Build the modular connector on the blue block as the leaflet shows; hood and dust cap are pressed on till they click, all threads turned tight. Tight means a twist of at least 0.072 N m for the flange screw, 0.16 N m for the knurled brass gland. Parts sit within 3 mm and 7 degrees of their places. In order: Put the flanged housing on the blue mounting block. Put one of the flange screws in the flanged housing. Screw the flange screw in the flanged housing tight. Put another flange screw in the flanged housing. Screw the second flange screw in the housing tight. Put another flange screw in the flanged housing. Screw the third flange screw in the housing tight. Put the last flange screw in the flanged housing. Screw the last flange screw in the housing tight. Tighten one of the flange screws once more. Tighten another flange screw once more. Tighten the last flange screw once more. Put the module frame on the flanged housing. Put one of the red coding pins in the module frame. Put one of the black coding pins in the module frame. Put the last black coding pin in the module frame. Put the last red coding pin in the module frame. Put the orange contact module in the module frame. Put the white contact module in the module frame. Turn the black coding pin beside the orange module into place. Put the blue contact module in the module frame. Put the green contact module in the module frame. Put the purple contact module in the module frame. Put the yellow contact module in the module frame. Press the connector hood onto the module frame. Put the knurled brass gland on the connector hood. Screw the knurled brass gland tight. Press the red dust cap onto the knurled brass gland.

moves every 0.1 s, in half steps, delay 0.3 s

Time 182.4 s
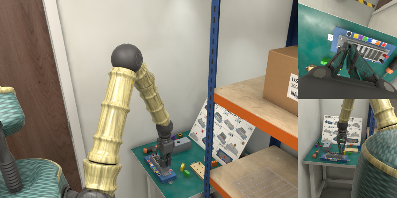C525 R510735539499600500456499590009e476574488

hold
hold
hold
R500484500501500498500
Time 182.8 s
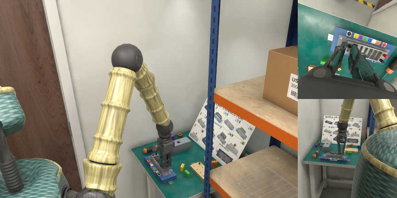C525 R510735539499600500456499590018e476574488

R503466499501502498500
R514448502500512500500
R534446506500522500500
R558466512500538500500
R576492515500552500500
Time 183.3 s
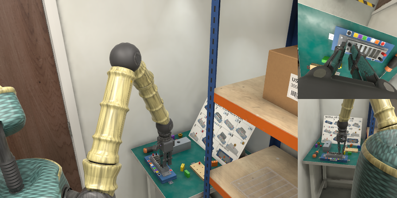C525 R510730539500600500458499591018e473570485

R578504516498560499500
R575506517498562499500
R570506514500564500500
R569506512500566500500
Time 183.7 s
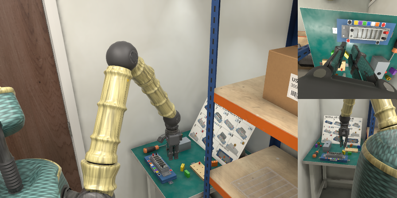C525 R522724541500600501483499599018e473571486

R569506512500566500500
R568508514501564498500
R570508514501564498500
R571512512500564500500
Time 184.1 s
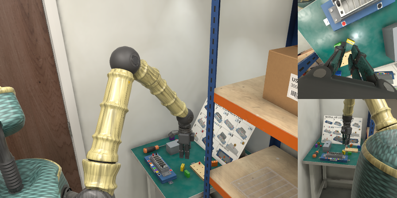C525 R538726544499600500531501595018e473579496

R561536510500558500500
R546558509501552498500
R526566506501538498500
R508560501501522498500
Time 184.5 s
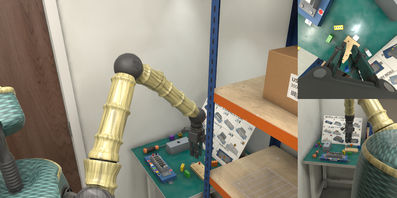C525 R555729548498600500577501564018e477592509

R498544499501510498500
R496528498
R496516498
R498508499
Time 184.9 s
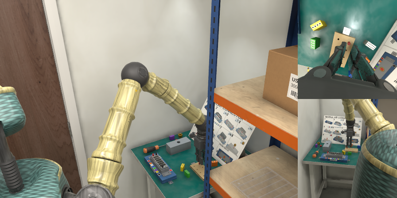C525 R560743549499600500590501543018e481602516

hold
hold
R498498499
hold
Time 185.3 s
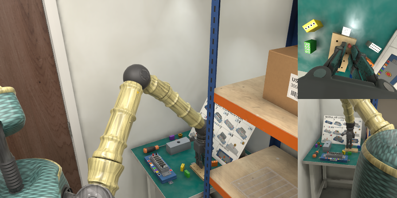C525 R560746549499600500590501543018e481603516

R498498499500500500482
hold
hold
R500500500
hold
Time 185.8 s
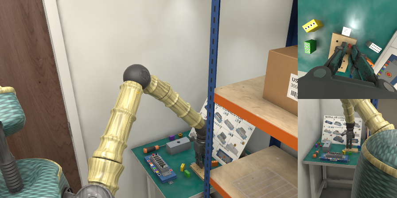C525 R560746549499600500590501543008e481603516

hold
R498482499
R498462499500498500500
R488444497500488500500
R476438494500478500500
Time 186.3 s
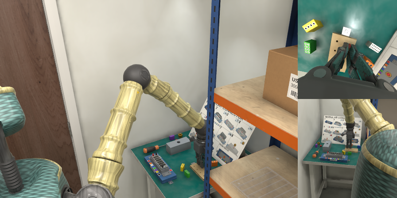C525 R560746549499600500590501543007e481602516

R457446493500462500500
R441462490500448500500
R437474489500440500500
R437480491500438500500
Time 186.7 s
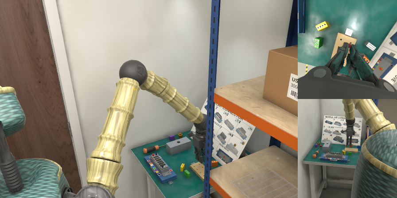C525 R556734548499600501584500554007e476592510

R441482490499438502500
R443482491497436501500
R442484488500436500500
R441484490500436500500
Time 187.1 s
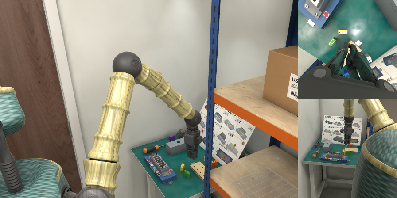C525 R543729546500600501552500585007e473582500

R441482490499436502500
R439482490499438502500
R433488489500440500500
R431496488500446500500
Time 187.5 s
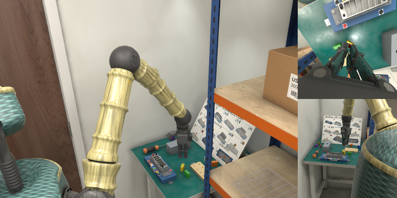C525 R530725544500600500505500600007e473574490

R449516492500462500500
R471538496499478502500
R490542498499490502500
R498530499
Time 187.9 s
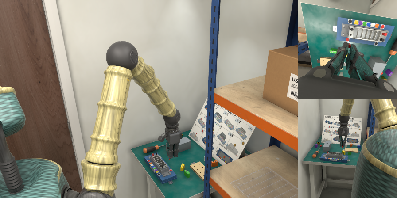C525 R518723542500600500466500594007e472570484

R499514497
R498504499
hold
R500502500
